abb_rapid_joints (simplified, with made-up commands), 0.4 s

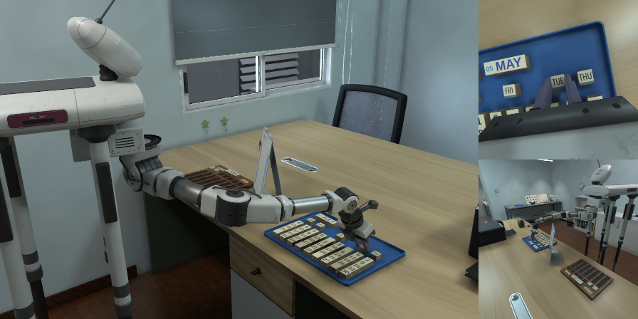R joints 63 85 -95 67 -86 56 -13, 895 -282 778, 45 12 -88, 27 -96 0, 25. Torso joints 569. Base. Camera 64 -1351 1558, 33 88 -34, 93 -36 -3
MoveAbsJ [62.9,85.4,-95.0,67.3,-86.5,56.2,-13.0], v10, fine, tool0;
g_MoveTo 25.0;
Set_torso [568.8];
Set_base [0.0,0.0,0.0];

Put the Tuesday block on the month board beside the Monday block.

MoveAbsJ [66.2,88.7,-94.6,75.3,-86.8,57.5,-7.5], v100, fine, tool0;
g_MoveTo 19.0;
Set_base [0.0,0.1,0.0];
